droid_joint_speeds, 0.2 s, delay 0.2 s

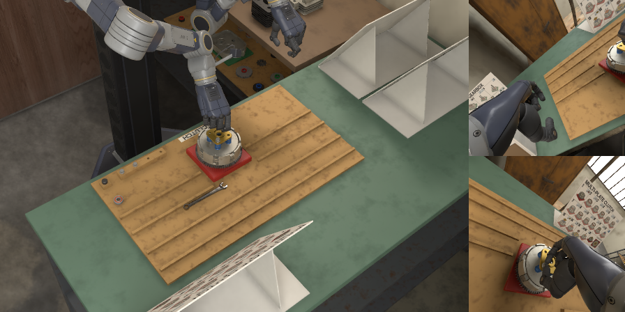R joints 0 93 -130 103 47 -74 134, 426 -17 109, 3 -1 -100, 97 -22 3, 0, tips 17 35 105, 19 56 108, 7 45 63, -10 43 56, -22 42 51. L joints -4 3 25 136 12 -103 -15, 363 259 202, 0 0 -100, -100 -1 0, 24, tips 16 -20 106, 16 -74 108, 6 -44 74, -10 -40 66, -22 -39 59. Torso joints 632. Base. Camera 1306 -699 1303, -49 42 -76, 61 79 3

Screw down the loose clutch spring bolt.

[-0.23, -0.27, 0.35, -0.61, 0.61, -0.65, 0.59, 0.99, 0.000, 0.000, 0.000, 0.000, 0.000, 0.000, 0.000, 0.000, 0.000, 0.000, 0.000, 0.000, 0.000, 0.000, 0.000, 0.00, -0.03, 0.00, -0.01, 0.01, 0.04, 0.01, 0.75, 0.000, 0.000, 0.000, 0.000, 0.000, 0.000, 0.000, 0.000, 0.000, 0.000, 0.000, 0.000, 0.000, 0.000, 0.000, 0.008, 0.000, 0.000, 0.00]
